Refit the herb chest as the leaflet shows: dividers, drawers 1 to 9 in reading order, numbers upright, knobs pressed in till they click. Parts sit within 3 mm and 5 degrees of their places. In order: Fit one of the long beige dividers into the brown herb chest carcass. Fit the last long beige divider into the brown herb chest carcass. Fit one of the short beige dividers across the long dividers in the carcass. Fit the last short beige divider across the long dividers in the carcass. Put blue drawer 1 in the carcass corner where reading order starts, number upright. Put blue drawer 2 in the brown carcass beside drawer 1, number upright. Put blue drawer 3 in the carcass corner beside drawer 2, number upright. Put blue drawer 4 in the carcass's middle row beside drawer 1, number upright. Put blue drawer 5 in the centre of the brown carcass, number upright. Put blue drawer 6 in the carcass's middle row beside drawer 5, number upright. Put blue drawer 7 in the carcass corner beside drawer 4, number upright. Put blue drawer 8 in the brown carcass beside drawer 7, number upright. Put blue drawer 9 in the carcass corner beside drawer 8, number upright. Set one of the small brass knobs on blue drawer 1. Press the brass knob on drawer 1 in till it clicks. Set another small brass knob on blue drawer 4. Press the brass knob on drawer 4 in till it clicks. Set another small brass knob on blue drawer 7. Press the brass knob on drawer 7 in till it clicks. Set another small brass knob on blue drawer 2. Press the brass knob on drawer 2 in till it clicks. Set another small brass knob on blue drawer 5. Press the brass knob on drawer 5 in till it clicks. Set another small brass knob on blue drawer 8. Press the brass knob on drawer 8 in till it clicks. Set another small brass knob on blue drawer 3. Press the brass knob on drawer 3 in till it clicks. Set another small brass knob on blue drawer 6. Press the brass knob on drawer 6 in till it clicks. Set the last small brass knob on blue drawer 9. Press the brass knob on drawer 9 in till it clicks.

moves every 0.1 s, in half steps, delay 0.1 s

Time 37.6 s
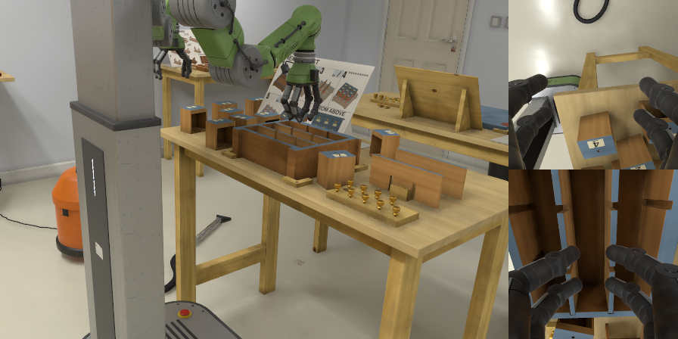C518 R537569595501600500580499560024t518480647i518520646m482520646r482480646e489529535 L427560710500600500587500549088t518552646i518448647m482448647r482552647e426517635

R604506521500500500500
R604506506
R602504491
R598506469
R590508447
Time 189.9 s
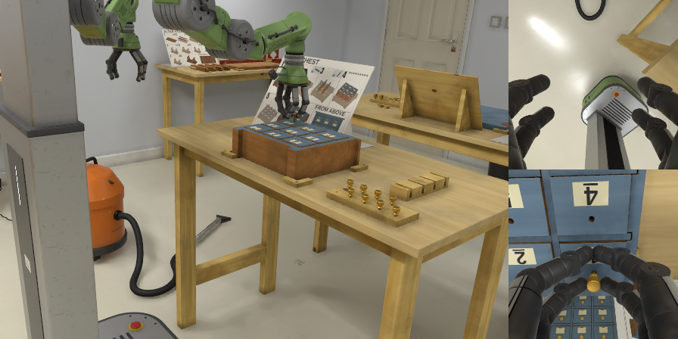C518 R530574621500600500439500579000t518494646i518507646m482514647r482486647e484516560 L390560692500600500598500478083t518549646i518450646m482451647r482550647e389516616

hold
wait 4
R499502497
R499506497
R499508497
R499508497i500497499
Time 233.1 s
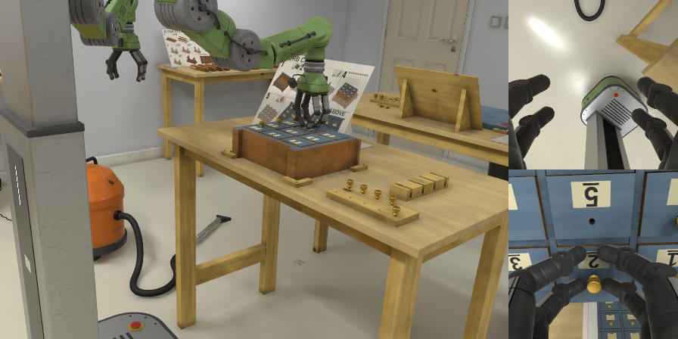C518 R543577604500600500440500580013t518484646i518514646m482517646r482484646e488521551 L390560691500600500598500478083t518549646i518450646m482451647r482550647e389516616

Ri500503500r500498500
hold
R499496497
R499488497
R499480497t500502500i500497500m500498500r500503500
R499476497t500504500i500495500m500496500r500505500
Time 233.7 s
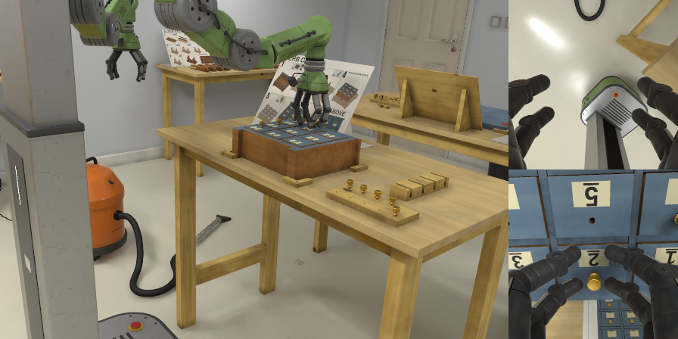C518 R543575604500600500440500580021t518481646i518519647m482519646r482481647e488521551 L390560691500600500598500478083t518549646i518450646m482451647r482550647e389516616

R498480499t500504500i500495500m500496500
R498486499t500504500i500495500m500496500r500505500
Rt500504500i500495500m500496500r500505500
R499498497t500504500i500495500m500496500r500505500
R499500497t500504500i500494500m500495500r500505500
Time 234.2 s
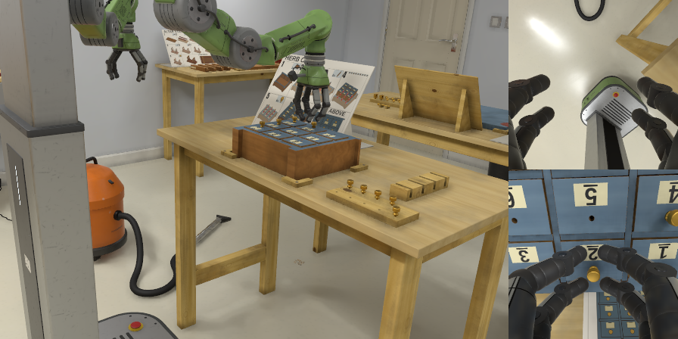C518 R543572605500600500440500580009t518487646i518512647m482514646r482487647e488520551 L390560691500600500598500478083t518549646i518450646m482451647r482550647e389516616

R499504497t500504500i500494500m500495500r500505500
R499510497t500504500i500495500m500495500r500505500
R499514497t500504500m500495500r500505500
R499516497t500504500m500495500
R498522496t500503499i500493497m500494498r500506498
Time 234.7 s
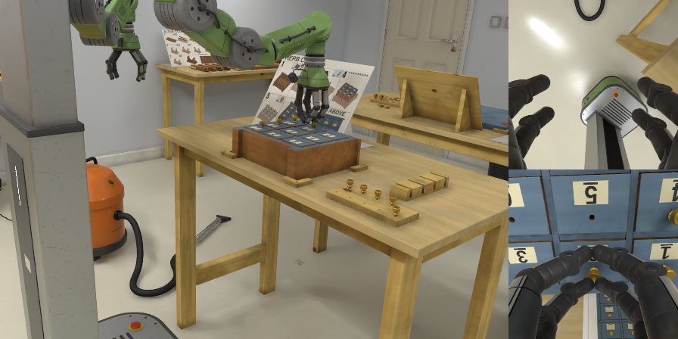C518 R543573605501600501440500580000t518493647i518506647m482508647r482493647e488520551 L390560691500600500598500478083t518549646i518450646m482451647r482550647e389516616

R498526496t500504498m500493497r500507497
Ri500492497
hold
R498516496r500508498
R498506496i500494497
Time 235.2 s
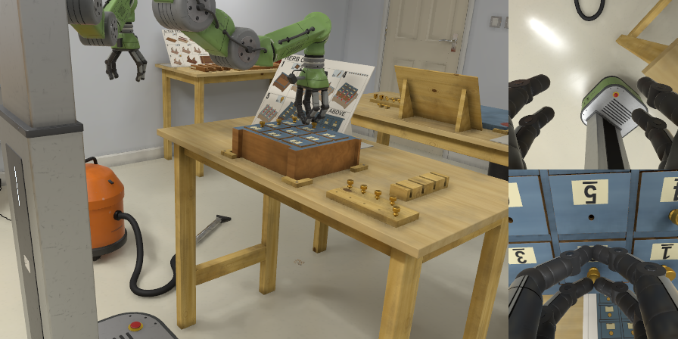C518 R543574605502600501440500580000t518493647i518505647m482508646r482492646e488521551 L389560691501600500598500478083t518549646i518450646m482451647r482550647e389516616

R498494496t500500499i500499498m500498499r500503499
R499484497t500492500i500508499m500507500r500493500
R498480496t500488500i500514500m500512501r500487500
R496480495m500511500
hold
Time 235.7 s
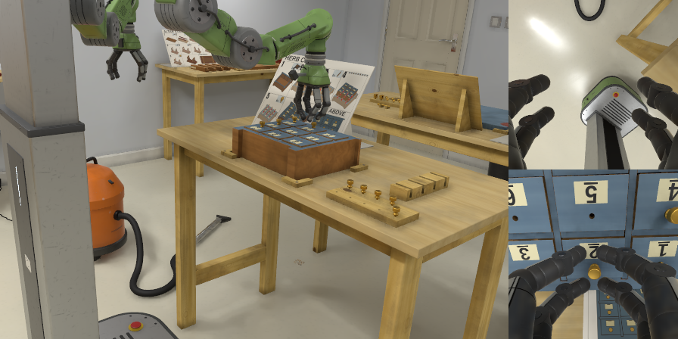C518 R543572605500600500440500580008t518486646i518511646m482512646r482489646e488520551 L390561692500600500598500478083t518549646i518450646m482451647r482550647e389516616

R499494497m500504500
hold
hold
R504500486500502500500
R507502468500506500500
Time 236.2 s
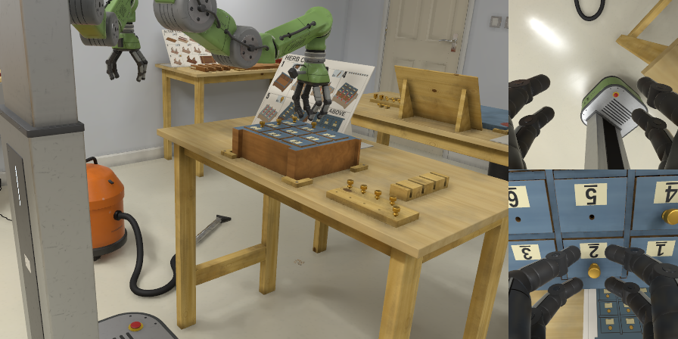C518 R543570604500600500440500580022t518481647i518519647m482519646r482481646e488520551 L390560692500600500598500478083t518549646i518450646m482451647r482550647e389516616

R511504443500510500500
R520508420500514500500
R526508402500520500500
R527510393500522500500
R529510392500522500500e495510449 Le502502501
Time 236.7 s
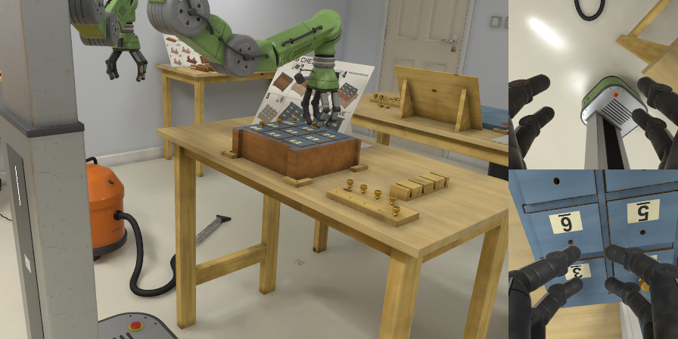C518 R548572586500600501451500587022t518481647i518519647m482520646r482481646e487524542 L390560691500600500598500478083t518549646i518450646m482451647r482550647e389516616

R527512393499520502500
R527512393499522502500
R526510392498522499500
R529508392498522499500
R527512391497522501500
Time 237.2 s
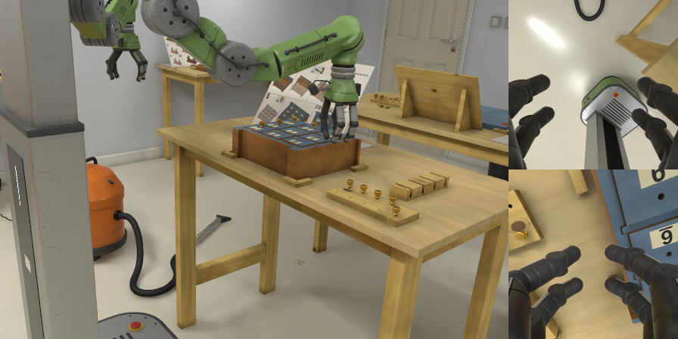C518 R555575560500600501467499594022t518481647i518519647m482520646r482481646e486527529 L390560691500600500598500478083t518549646i518450646m482451647r482550647e389517616

R527510393497522501500
R527510393500520500500
R527510393500520500500
R529510392498522499500
R527510393498522499500
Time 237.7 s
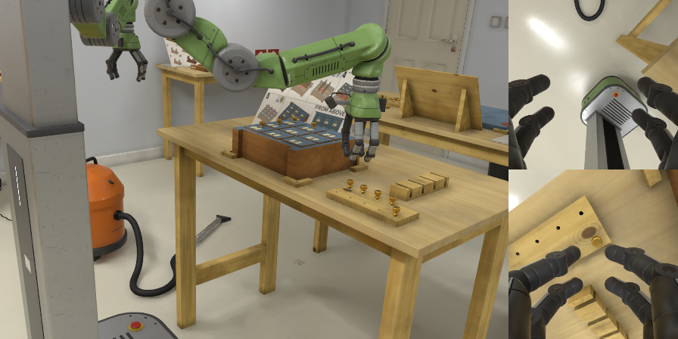C518 R563578532499600501486499599022t518481647i518519647m482520646r482481646e488528519 L390560691500600500598500478083t518549646i518450646m482451647r482550647e389517616

R526510392498522499500
R526508392498522499500
R525510397498520499500
R522524409498518499500
R519536428498514499500
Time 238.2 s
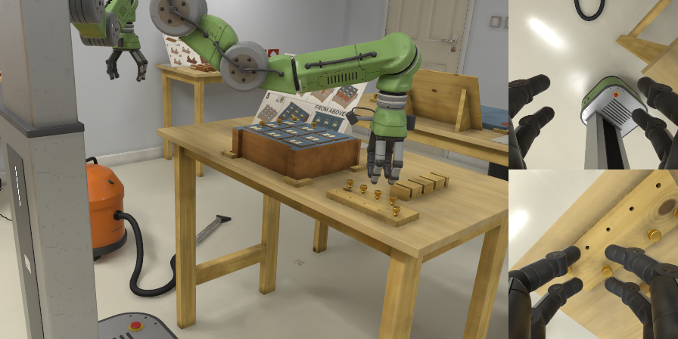C518 R571581501500600501508499600022t518481647i518519647m482520646r482481646e494526509 L390560691500600500598500478083t518549646i518450646m482451647r482550647e389517616

R509538461498508499500
R502530487
R498516499
hold
hold
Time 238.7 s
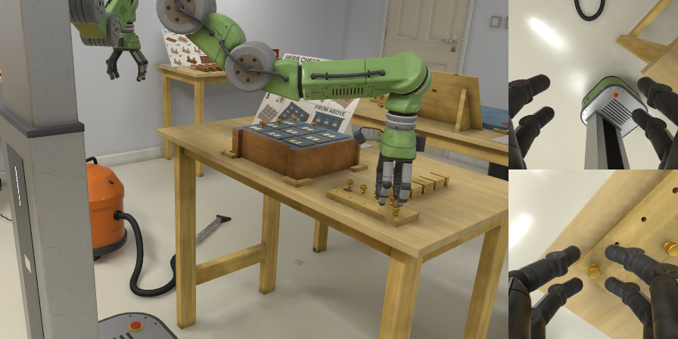C518 R573589493500600500513500599022t518481647i518519647m482520646r482481646e497525505 L390560691500600500598500478083t518549646i518450646m482451647r482550647e389517616

hold
hold
hold
R497498501
R496498502
hold
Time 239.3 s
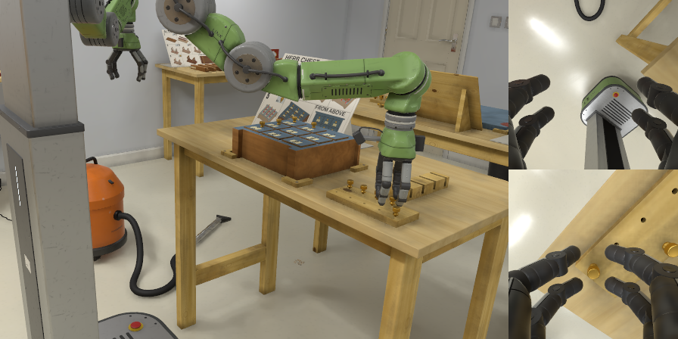C518 R573589494500600500513500599022t518481647i518519647m482520646r482481646e497526505 L390560691500600500598500478083t518549646i518450646m482451647r482550647e389517616

hold
hold
R499506497500502500500e503514499
R499512497
R499518497
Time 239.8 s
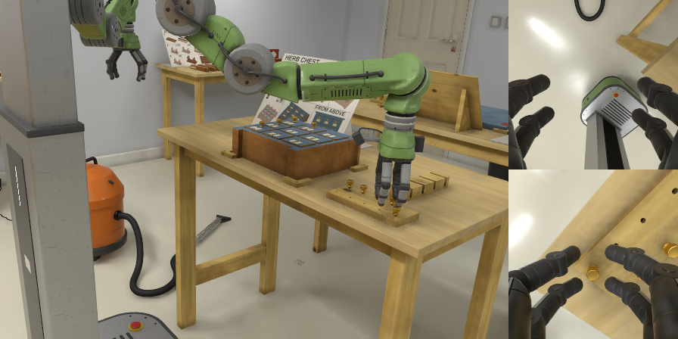C518 R573589494500600500513500599022t518481647i518519647m482520646r482481646e497527506 L390560691500600500598500478083t518549646i518450646m482451647r482550647e389517617

R499518497501500498500
R496520499
R497514501
R498508499
hold
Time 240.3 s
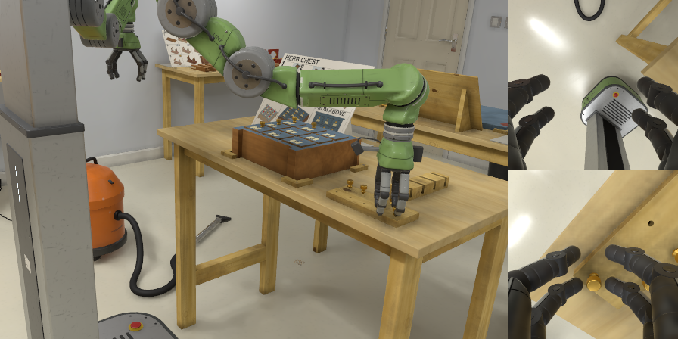C518 R573595493500600500514500599022t518481647i518519647m482520646r482481646e497528505 L390560691500600500598500478083t518549646i518450646m482451647r482550647e389517617

hold
Rt500503500i500496500m500498500r500503500
Rt500505500i500494500m500496500r500505500
Rm500495500
Rt500505500i500494499m500495500r500505500
Rt500505500i500494499m500495500r500505500
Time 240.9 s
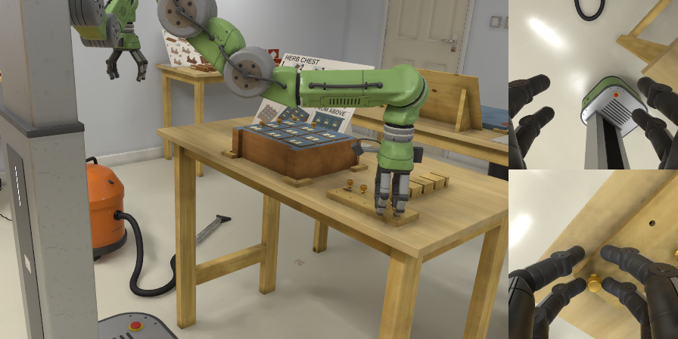C518 R573595493500600500514500599013t518485647i518514647m482516646r482485647e497528505 L390560691500600500598500478083t518549646i518450646m482451647r482550647e389517617

Rt500505500i500494500m500498500r500505500
Rt500505500i500495500m500501500r500500499
Rt500505500i500495500m500500499r500499499
Rt500505500i500495500
Rt500501499i500497499m500495499r500505499
